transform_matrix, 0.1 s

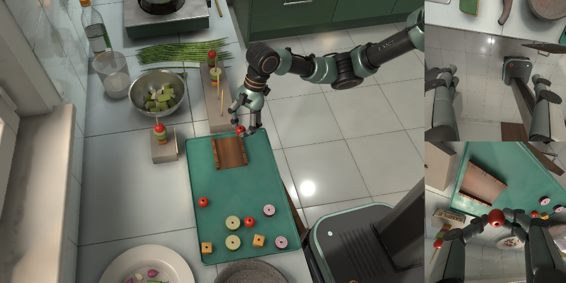R 553 -297 158, 30 23 -93, -51 86 5, 20, tips 0 -18 146, 12 20 146, -12 18 147. L 411 362 278, 0 0 -100, 0 -100 0, 126, tips 0 75 145, 12 -74 147, -12 -74 147. Base. Camera 768 300 1014, -12 -55 -82, -97 25 -3
right matrix: -0.806 -0.513 0.296 0.553 -0.460 0.857 0.231 -0.297 -0.372 0.049 -0.927 0.158; gripper: 0.020; thumb: 0.000 -0.018 0.146; index: 0.012 0.020 0.146; middle: -0.012 0.018 0.147
left matrix: 1.000 0.000 -0.002 0.411 0.000 -1.000 -0.001 0.362 -0.002 0.001 -1.000 0.278; gripper: 0.126; thumb: 0.000 0.075 0.145; index: 0.012 -0.074 0.147; middle: -0.012 -0.074 0.147
base: 0.000 0.000 0.000

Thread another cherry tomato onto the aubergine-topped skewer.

right matrix: -0.826 -0.475 0.305 0.552 -0.425 0.879 0.217 -0.344 -0.371 0.050 -0.927 0.186; gripper: 0.005; thumb: 0.000 -0.011 0.143; index: 0.012 0.015 0.145; middle: -0.012 0.012 0.145
